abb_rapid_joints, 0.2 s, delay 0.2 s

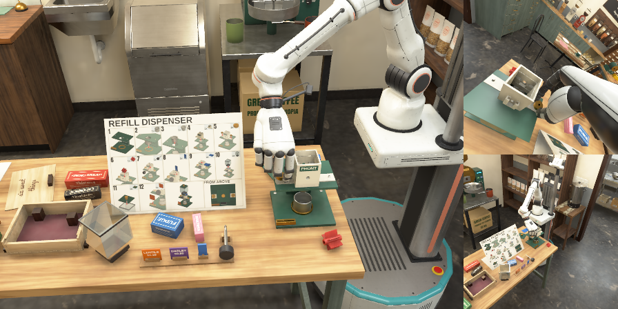R joints -23 22 97 -119 -64 106, 540 346 155, -1 0 -100, -1 100 0, 3, tips 9 48 177, 33 81 179, 9 63 99, -14 59 88, -30 58 80. Torso joints 531. Base. Camera 705 1273 940, -2 -80 -61, -100 5 -3
MoveAbsJ [-22.8,22.3,97.1,-119.3,-63.5,105.7], vmax, fine, tool0;
g_MoveTo 3.3;
Set_thumb [9.1,47.6,176.9];
Set_index [32.9,81.4,178.6];
Set_middle [9.3,63.1,99.2];
Set_ring [-13.7,58.6,88.5];
Set_little [-30.4,57.9,79.7];
Set_torso [531.2];
Set_base [0.0,0.0,0.0];

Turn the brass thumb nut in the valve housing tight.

MoveAbsJ [-22.8,22.2,97.1,-119.4,-63.5,105.7], vmax, fine, tool0;
g_MoveTo 0.5;
Set_thumb [25.2,54.1,174.6];
Set_index [23.6,77.0,175.5];
Set_middle [9.3,63.0,98.3];
Set_ring [-13.7,58.6,87.8];
Set_little [-30.0,58.0,79.8];
Set_base [-0.2,0.1,0.0];
